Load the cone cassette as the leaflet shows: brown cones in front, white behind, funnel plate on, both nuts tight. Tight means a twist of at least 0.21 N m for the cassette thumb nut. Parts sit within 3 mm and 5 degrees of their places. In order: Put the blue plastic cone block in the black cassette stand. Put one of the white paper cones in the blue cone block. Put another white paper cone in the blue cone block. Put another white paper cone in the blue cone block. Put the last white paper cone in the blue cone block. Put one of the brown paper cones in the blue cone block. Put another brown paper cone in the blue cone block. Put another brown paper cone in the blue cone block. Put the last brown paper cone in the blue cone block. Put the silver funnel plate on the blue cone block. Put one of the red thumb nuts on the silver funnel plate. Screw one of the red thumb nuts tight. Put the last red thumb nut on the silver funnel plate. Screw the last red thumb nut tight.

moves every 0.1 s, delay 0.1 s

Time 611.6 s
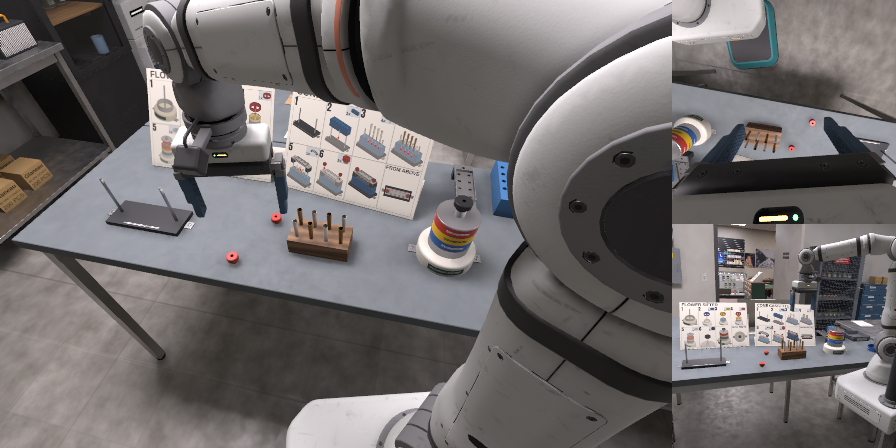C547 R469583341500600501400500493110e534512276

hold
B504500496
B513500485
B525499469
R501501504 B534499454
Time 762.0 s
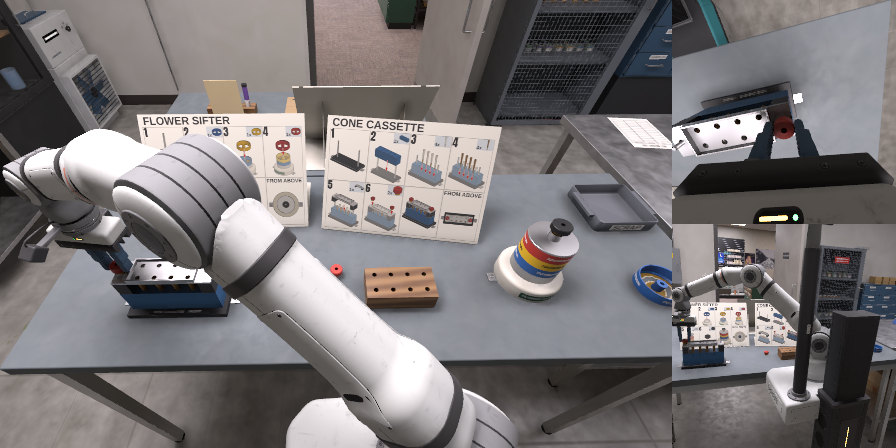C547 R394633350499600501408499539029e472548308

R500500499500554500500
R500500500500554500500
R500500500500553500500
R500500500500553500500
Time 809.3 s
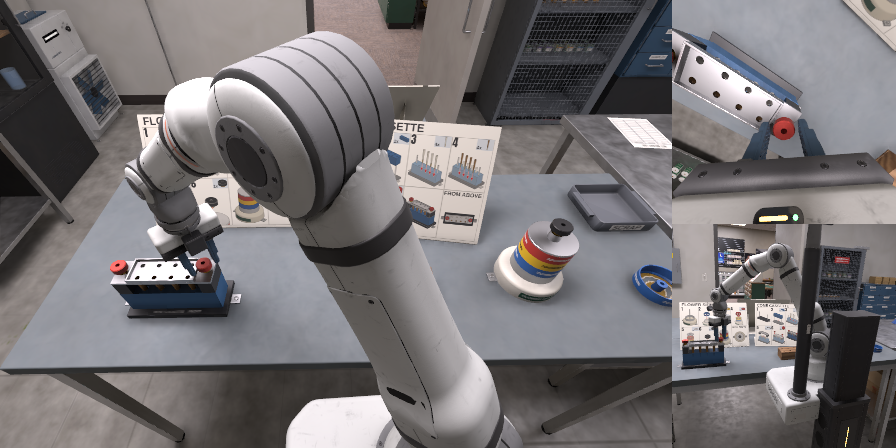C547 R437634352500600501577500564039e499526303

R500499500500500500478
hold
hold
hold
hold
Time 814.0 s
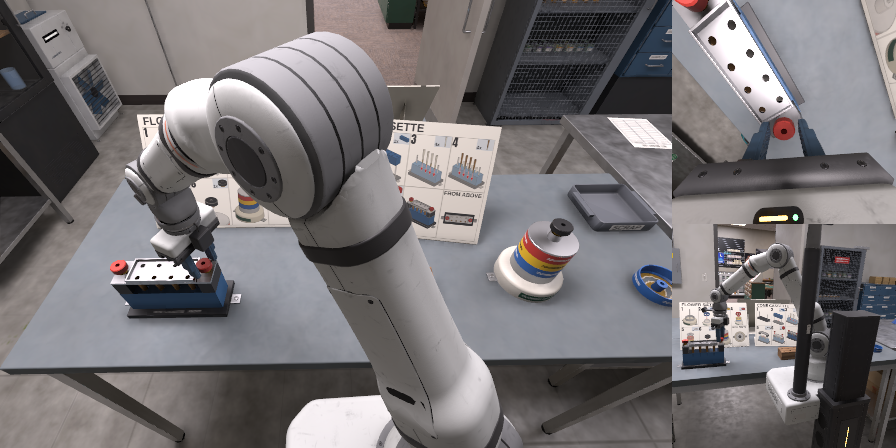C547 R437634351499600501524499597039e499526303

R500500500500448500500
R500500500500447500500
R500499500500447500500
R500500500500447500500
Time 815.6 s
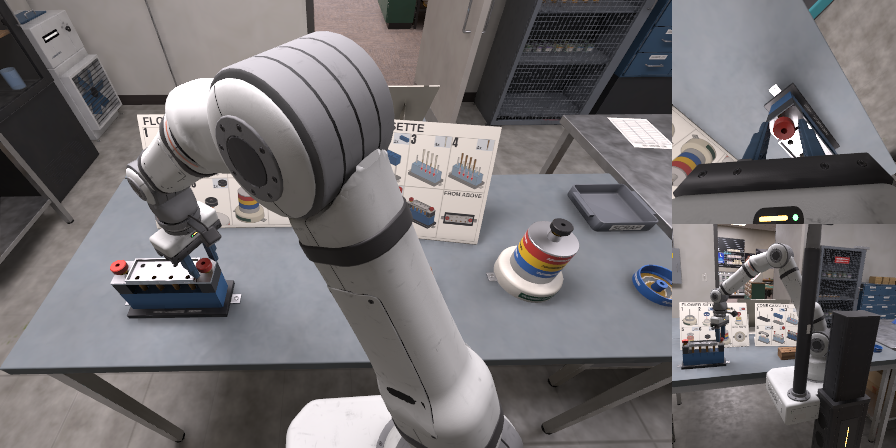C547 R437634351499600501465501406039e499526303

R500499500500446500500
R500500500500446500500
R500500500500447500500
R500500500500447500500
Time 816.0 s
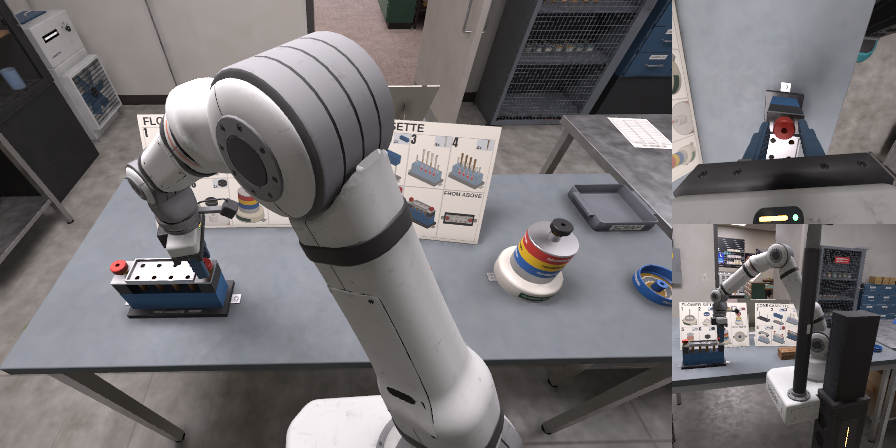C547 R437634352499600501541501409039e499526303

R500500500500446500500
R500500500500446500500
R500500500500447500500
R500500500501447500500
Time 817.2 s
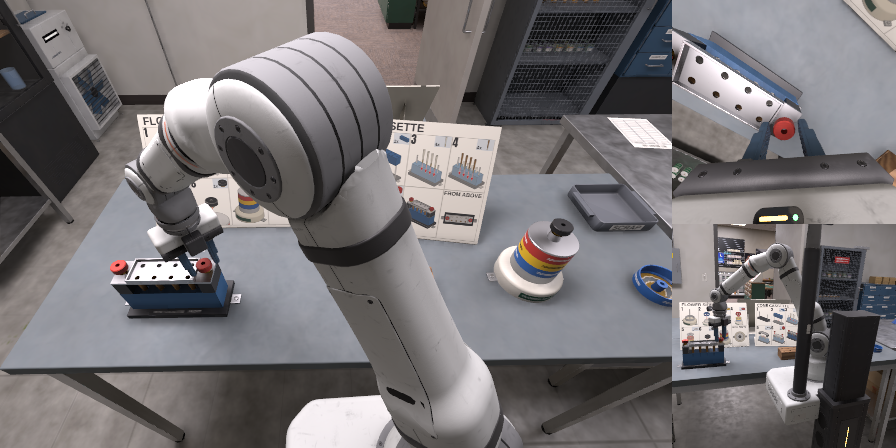C547 R436634352500600501576500565039e499526303

R500500500
hold
R500500499500500500478
hold
R500500500
hold
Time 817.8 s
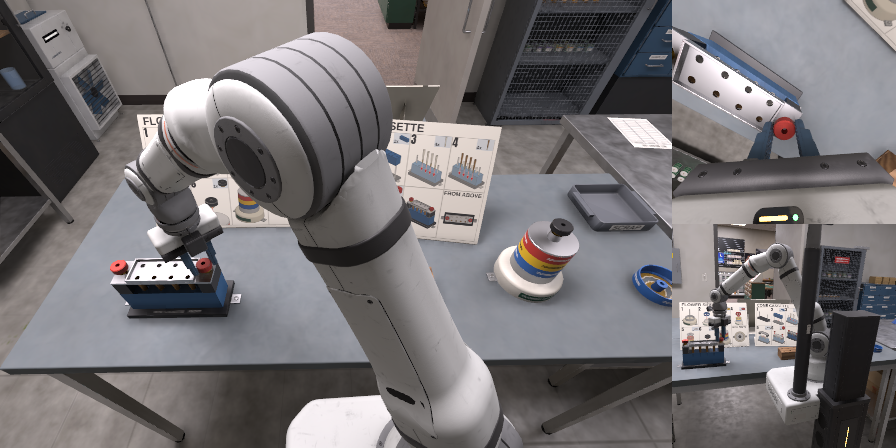C547 R436634351500600501576499565029e498526303

hold
hold
R500499500500504501500
R500499500500522500500
R500499500500541500500
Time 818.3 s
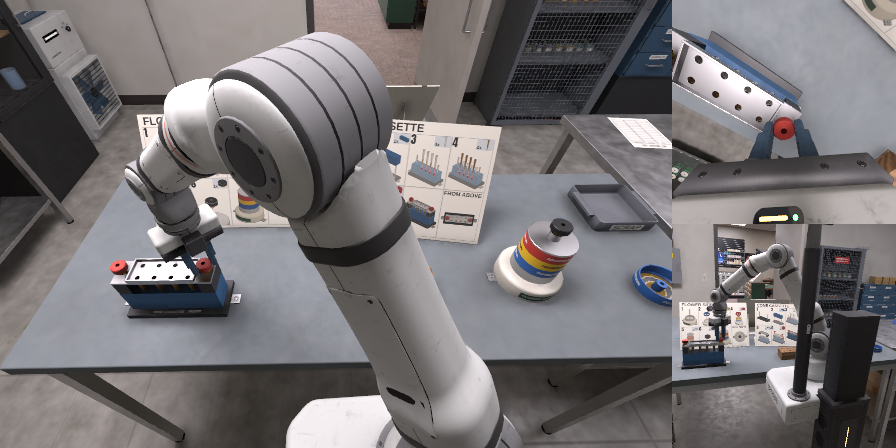C547 R437634351500600501580500560029e499526303

R500499500500551501500
R500500500500554500500
R500500500500554500500
R500500500500553500500
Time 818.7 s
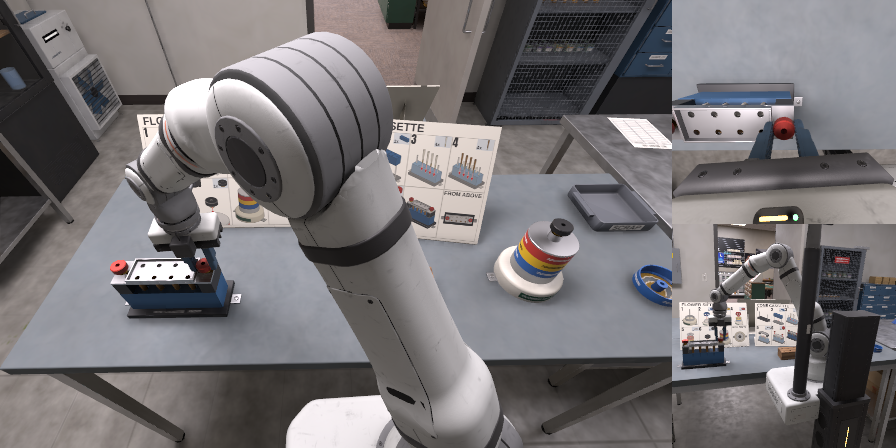C547 R437634352500600501600500491029e498526303

R500500500500553500500
R500500500500554500500
R500500500500554500500
R500500500500554500500
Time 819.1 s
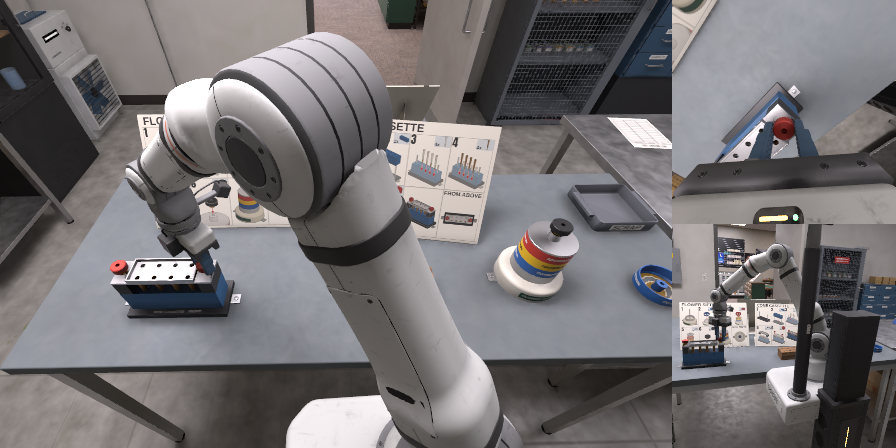C547 R437634351500600500564501423029e499526303

R500500500500554500500
R500500500501553500500
R500500500500553500500
R500500500500554500500
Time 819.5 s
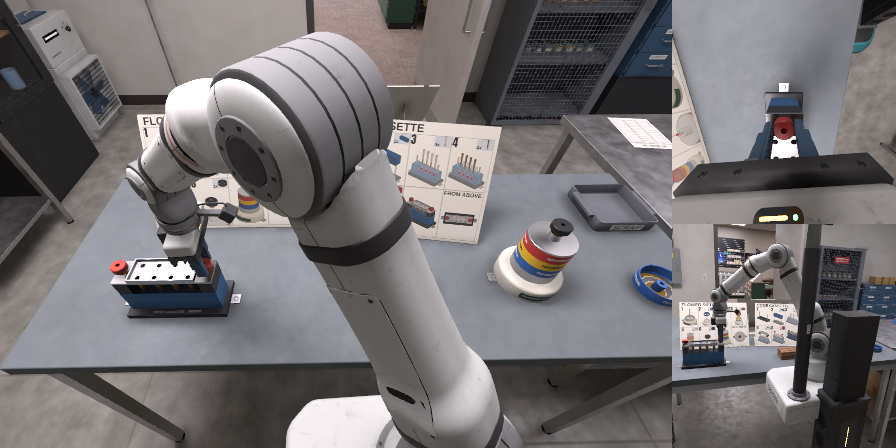C547 R437634351499600500492500400029e499526303

R500500500500554500500
R500500500500553500500
R500500500500553500500
R500500500500554500500
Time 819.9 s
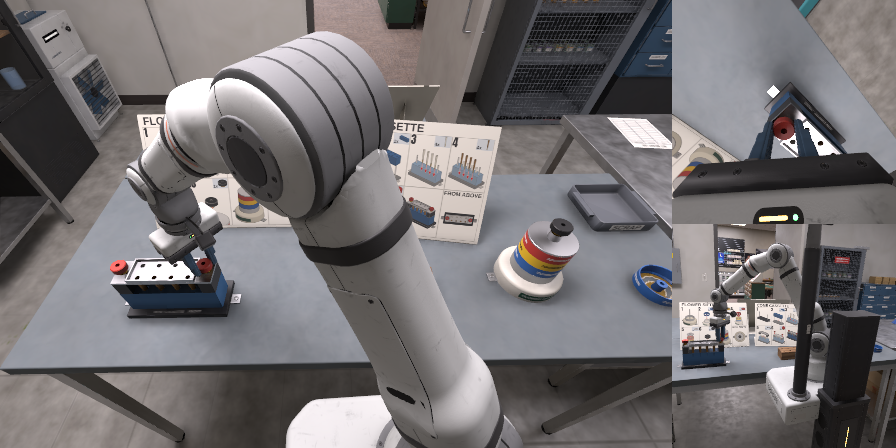C547 R437634351499600501424500435029e499526303

R500500500500554500500
R500500500500554500500
R500500500500553500500
R500500500500553500500
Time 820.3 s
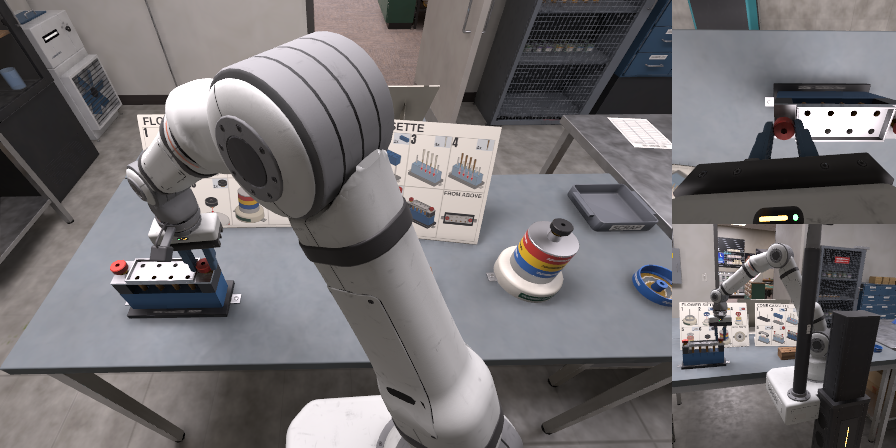C547 R437634351499600501400499508029e499526303

R500500500500554500500
R500500500500554500500
R500500500500553500500
R500500500500553500500
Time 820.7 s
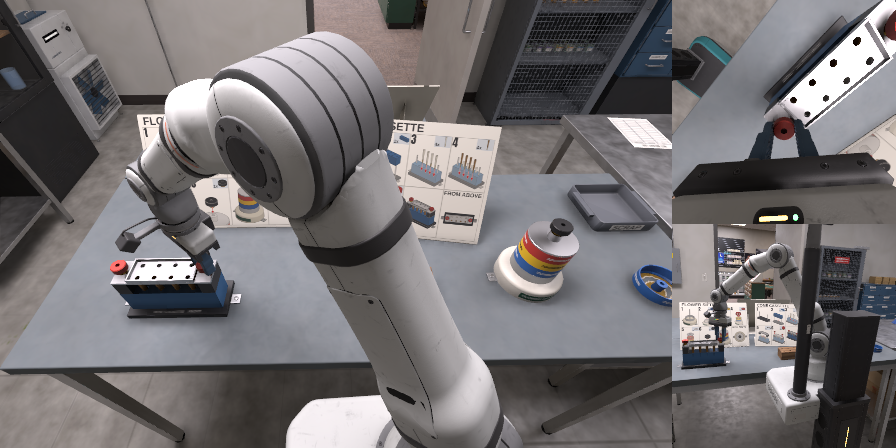C547 R437634351499600501435499576029e499526303

R500500500500554500500
R500500500500554500500
R500500500500554500500
R500500500500550500500
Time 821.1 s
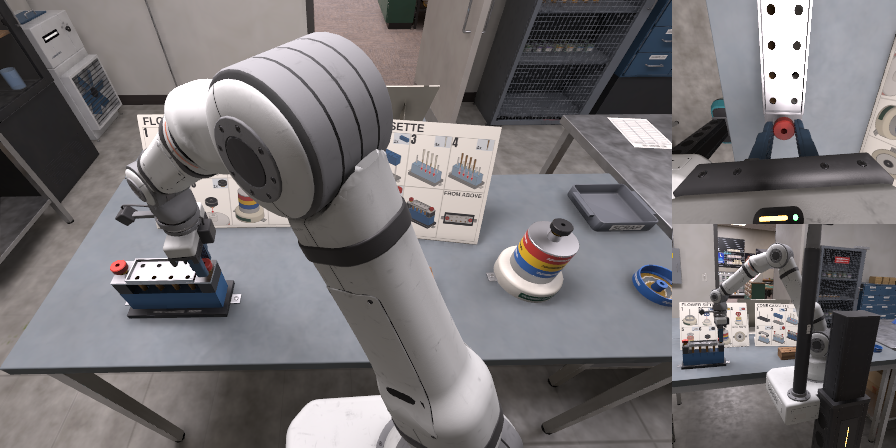C547 R437634351500600501507499600029e498526303

R500500500500532500500
hold
hold
hold
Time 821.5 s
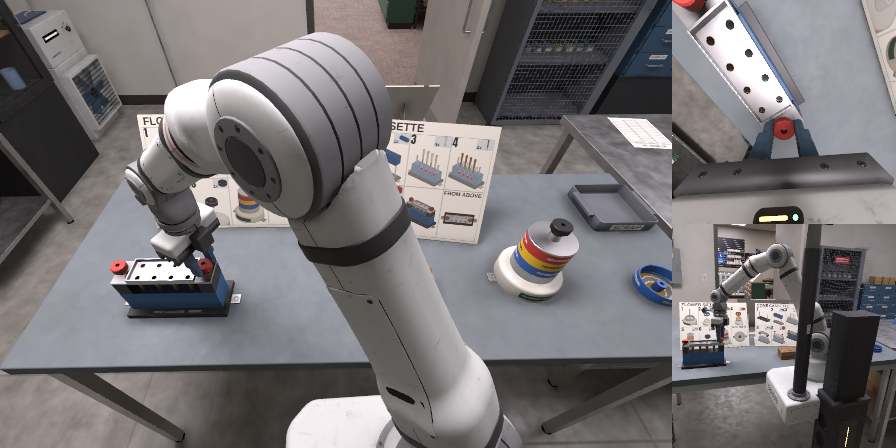C547 R437634351500600501544499590029e498526303

R500500500500500500511
hold
hold
hold
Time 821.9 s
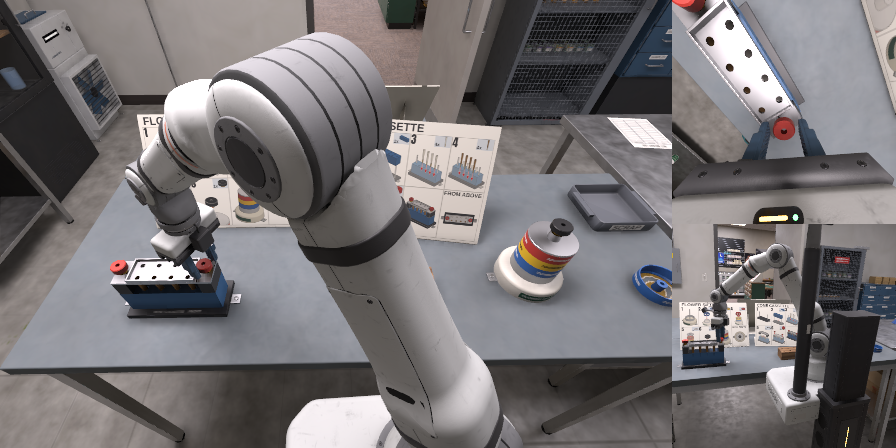C547 R437634351500600501544499590040e498526303

R500499500500488500500
R500499500500468500500
R500500500500452500500
R500500500500447500500
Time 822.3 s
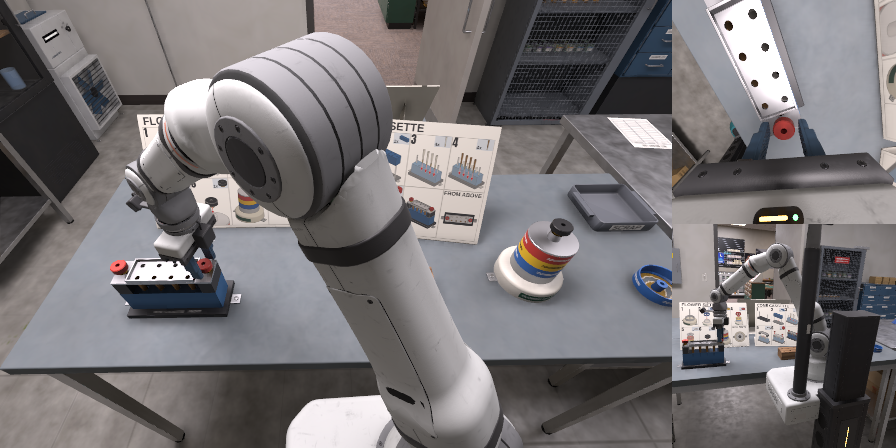C547 R436634352500600501505499600040e498526303

R500500500500447500500
R500500500500447500500
R500500500499446500500
R500500500499446500500
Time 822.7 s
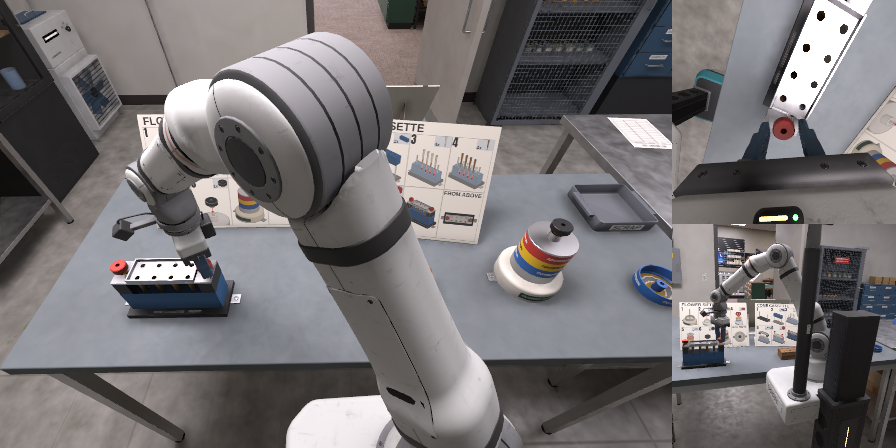C547 R436634352500600501433499574040e498526303

R500500500500446500500
R500500499500447500500
R500499499500447500500
R500499500500447500500
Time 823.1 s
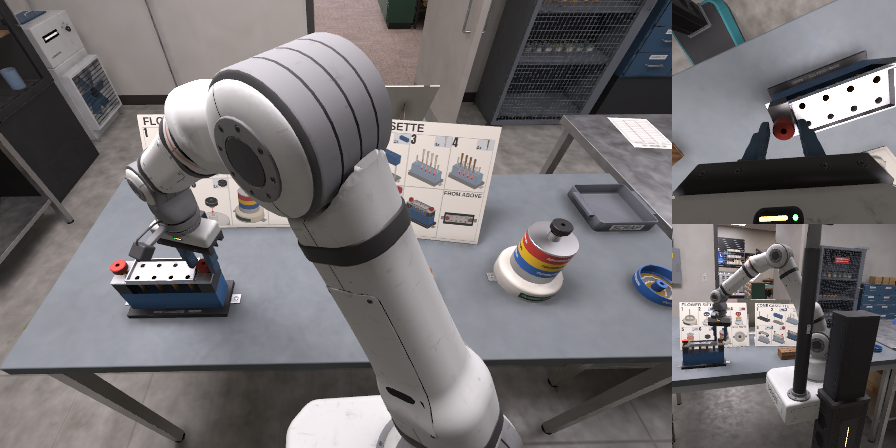C547 R436634351500600501400499506040e498526303

R501500500500446500500
R500500500500446500500
R500500500500446500500
R500500500500447500500
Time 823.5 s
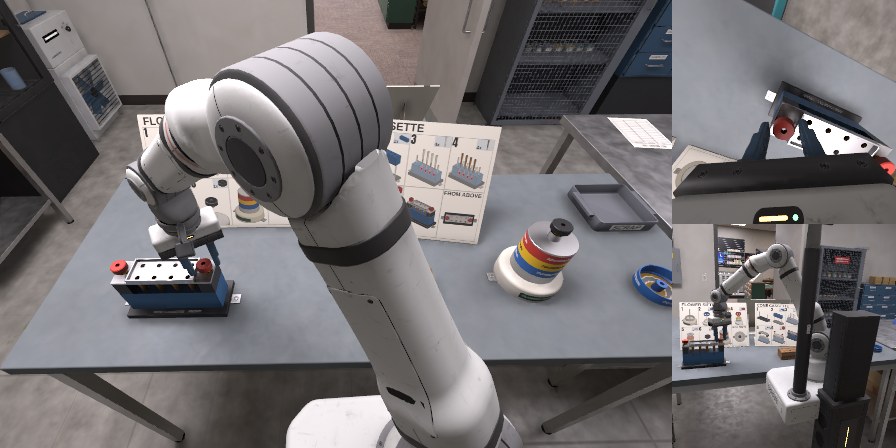C547 R437634351499600501432500426040e499526303

R500500500500447500500
R500500500500447500500
R500500500500446500500
R500500500500446500500
